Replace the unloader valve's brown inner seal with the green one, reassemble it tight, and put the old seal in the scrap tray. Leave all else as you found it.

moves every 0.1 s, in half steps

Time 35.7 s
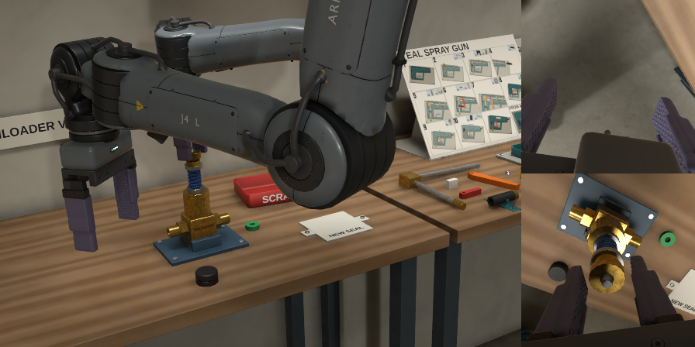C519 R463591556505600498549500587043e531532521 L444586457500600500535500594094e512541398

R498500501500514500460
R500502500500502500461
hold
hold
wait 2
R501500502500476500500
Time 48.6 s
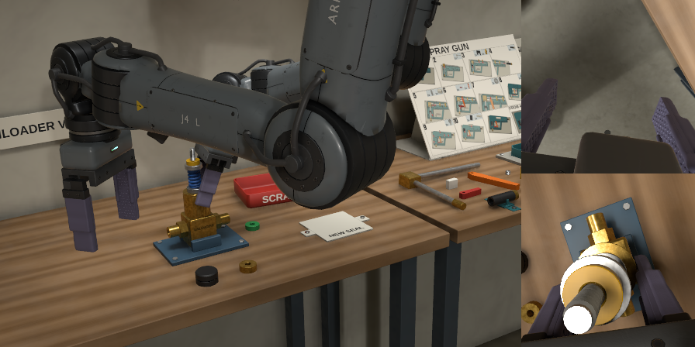C519 R463614557466593484459500591050e543539506 L444586457500600500535500594094e512541398

R498500504500384500500
R497500503503384500500
R495500504503386500500
R494500502501388502500
R496500501500390500500
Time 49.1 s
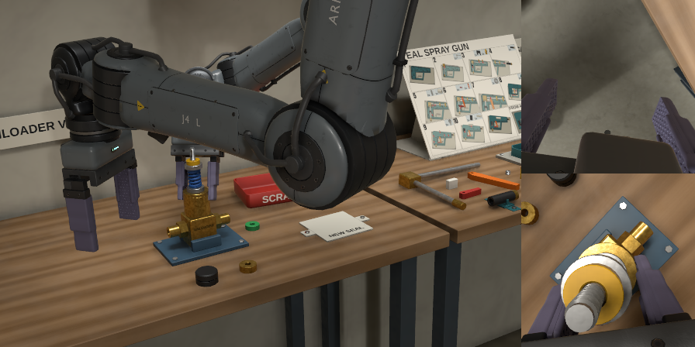C519 R463614557497593462400500507050e527524536 L444586457500600500535500594094e512541398

R496498501500398500500
R498498501500404500500e436440508
R498498501500404500500e452470478
R498498501502398499500e468494459
R498498501500392500500e484514453
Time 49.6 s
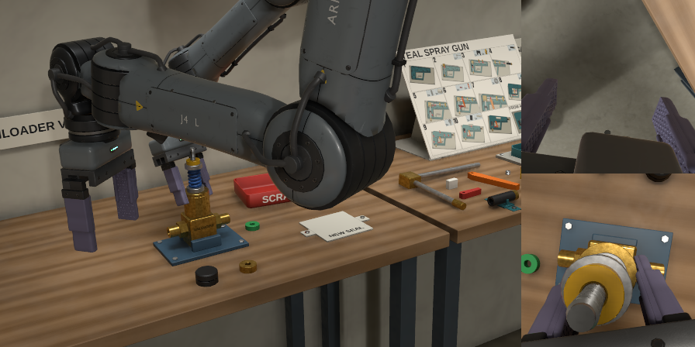C519 R462614557529593476436500423050e511511537 L444586457500600500535500594094e512541398

R499498498500388500500
R500498500500386500500
R500498500500386500500
R500498500500386500500
R501498502500386500500
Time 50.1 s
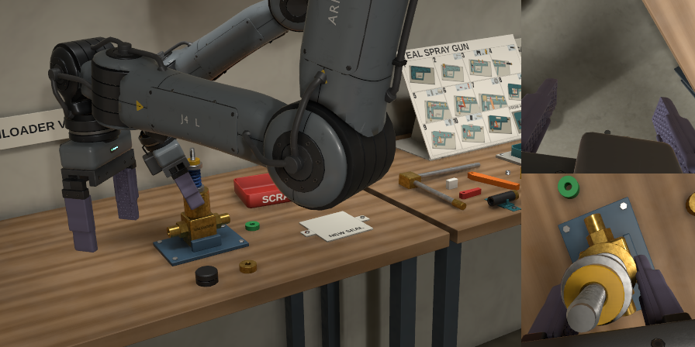C519 R462614556535593514537500407050e516519531 L444586457500600500535500594094e512541398

R501498502500386500500
R500498503501388502500
R501498504501388502500
R501498504501386502500
R501498504500386500500
